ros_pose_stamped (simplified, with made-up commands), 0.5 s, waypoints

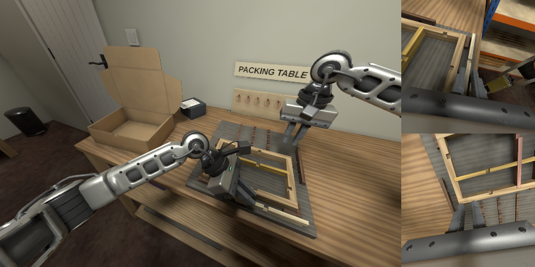R 377 -360 140, 0 0 -100, 60 80 0, 16. L 271 -184 61, -43 -62 -65, -83 56 0, 14. Base. Camera 124 -18 412, 77 -17 -61, -21 -98 0
right_pose: {position: {x: 0.3770, y: -0.3601, z: 0.1396}, orientation: {x: 0.314, y: 0.949, z: 0.001, w: 0.001}}
right_gripper: {position: 0.0159}
left_pose: {position: {x: 0.2708, y: -0.1839, z: 0.0608}, orientation: {x: 0.424, y: -0.804, z: 0.194, w: 0.368}}
left_gripper: {position: 0.0138}
base: {forward: 0.0000, left: 0.0000, turn_left: 0.000}

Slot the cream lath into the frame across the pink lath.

right_pose: {position: {x: 0.3770, y: -0.3601, z: 0.1394}, orientation: {x: 0.314, y: 0.949, z: 0.001, w: 0.001}}
right_gripper: {position: 0.0154}
left_pose: {position: {x: 0.2706, y: -0.1840, z: 0.0405}, orientation: {x: 0.425, y: -0.804, z: 0.194, w: 0.368}}
base: {forward: -0.0002, left: 0.0000, turn_left: 0.000}
